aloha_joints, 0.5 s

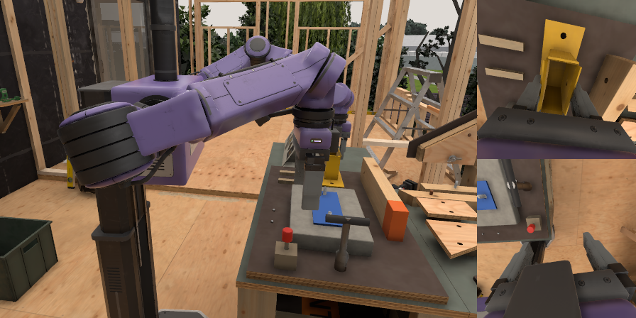R joints 161 80 39 120 -27 -127 82, 394 -353 253, 0 0 -100, 0 -100 0, 94. L joints 128 21 30 80 -21 -74 -51, 588 220 130, -1 0 -100, 99 -14 -1, 52. Torso joints 774. Base. Camera 291 -894 504, -4 94 -34, 100 4 1
[2.227, 0.370, 0.522, 1.393, -0.366, -1.287, -0.890, 0.55, 2.802, 1.397, 0.683, 2.101, -0.467, -2.215, 1.435, 1.00, 0.774, 0.000, 0.000, 0.000]

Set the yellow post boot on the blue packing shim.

[2.371, 0.229, 0.603, 1.416, -0.201, -1.415, -0.725, 0.45, 2.806, 1.406, 0.681, 2.106, -0.467, -2.221, 1.440, 1.00, 0.774, 0.000, 0.000, 0.000]
